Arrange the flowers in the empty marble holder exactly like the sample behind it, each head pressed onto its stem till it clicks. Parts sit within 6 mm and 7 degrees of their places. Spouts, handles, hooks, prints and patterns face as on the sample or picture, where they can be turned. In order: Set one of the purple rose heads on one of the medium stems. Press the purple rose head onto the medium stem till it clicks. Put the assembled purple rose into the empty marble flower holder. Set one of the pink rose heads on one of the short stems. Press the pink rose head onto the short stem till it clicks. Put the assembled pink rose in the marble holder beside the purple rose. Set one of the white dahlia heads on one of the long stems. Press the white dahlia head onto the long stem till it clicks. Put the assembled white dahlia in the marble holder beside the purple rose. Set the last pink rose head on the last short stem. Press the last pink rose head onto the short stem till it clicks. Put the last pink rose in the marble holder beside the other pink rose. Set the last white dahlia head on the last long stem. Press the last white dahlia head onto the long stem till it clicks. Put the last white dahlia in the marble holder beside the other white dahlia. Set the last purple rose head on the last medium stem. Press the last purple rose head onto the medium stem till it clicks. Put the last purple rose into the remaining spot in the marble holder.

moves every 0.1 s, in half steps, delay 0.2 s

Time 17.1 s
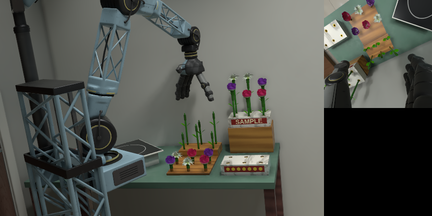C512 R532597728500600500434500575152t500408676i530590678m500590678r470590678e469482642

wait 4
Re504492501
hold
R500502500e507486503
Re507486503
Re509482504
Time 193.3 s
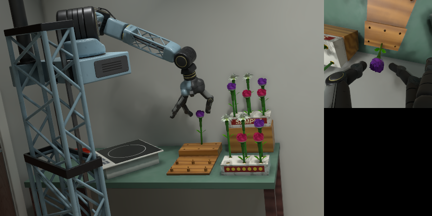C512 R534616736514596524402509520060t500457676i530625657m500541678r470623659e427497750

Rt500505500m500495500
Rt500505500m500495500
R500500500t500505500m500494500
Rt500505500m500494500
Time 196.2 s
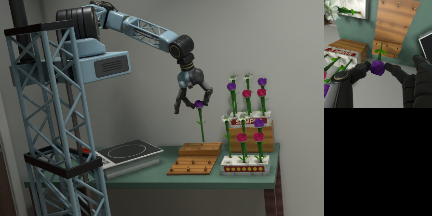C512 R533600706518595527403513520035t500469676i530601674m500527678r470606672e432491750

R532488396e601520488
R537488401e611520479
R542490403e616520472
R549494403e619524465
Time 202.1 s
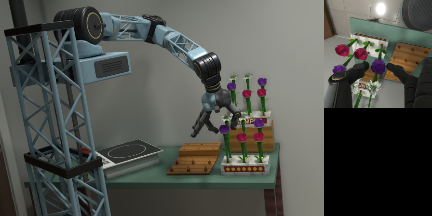C512 R553616655518595526403513519047t500464676i530622660m500534678r470620661e490515734

R532416489t500493500m500507500
R554422482t500490500m500510500r500503497
R574438475t500490500i500505496m500509500r500506494
R588458472e559486463
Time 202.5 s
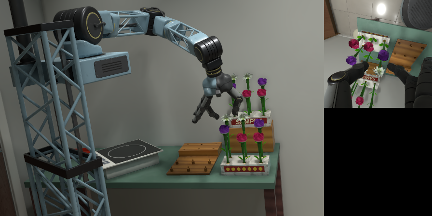C512 R557600654518595526403513519054t500461676i530621660m500538678r470618662e491506735

R596474469i500504497r500507494
R599484468i500500499
R599490466m500501500r500503497e565502450
R594498468i500499500r500503497e560510450
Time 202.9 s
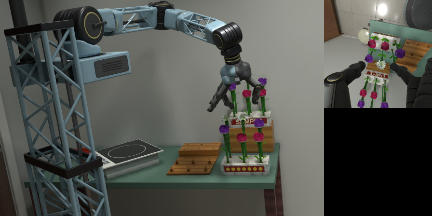C512 R575591648517595526403513519068t500453676i530626656m500545678r470621661e503501727

R584504473e552510454
R569506477i500503497r500505496e542506463
R550512483i500503497e528514472
R531514491i500503497e518512481
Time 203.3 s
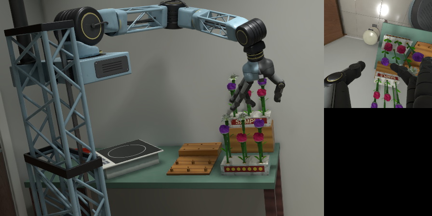C512 R594591641517595526403512519069t500452676i530620661m500545678r470621660e516502717

R517514496i500506495r500501499
R505510498
R500506500
hold
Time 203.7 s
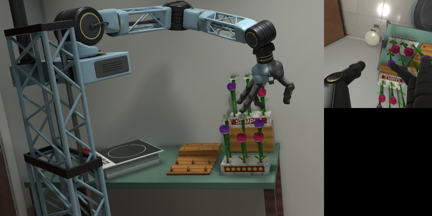C512 R600594639518595526403513519069t500452676i530620661m500545678r470625656e521504712

hold
hold
hold
hold
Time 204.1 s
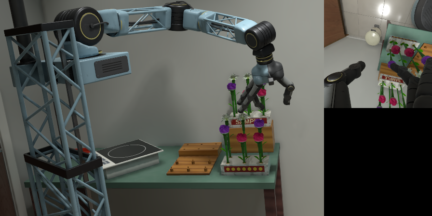C512 R600594639518595526403513519069t500452676i530625657m500545678r470625657e521504712

hold
hold
hold
hold
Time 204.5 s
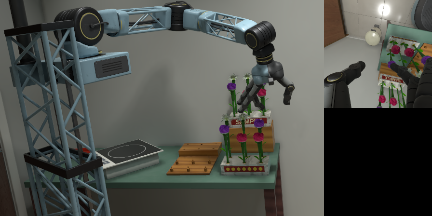C512 R600594639518595526403513519069t500452676i530625657m500545678r470625657e520504712

hold
hold
hold
hold
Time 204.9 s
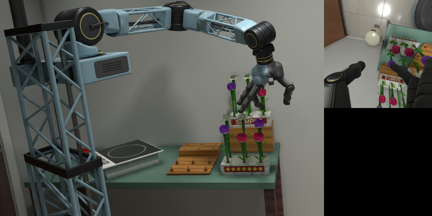C512 R600594639518595526403513519069t500452676i530625657m500545678r470625657e520504712

done
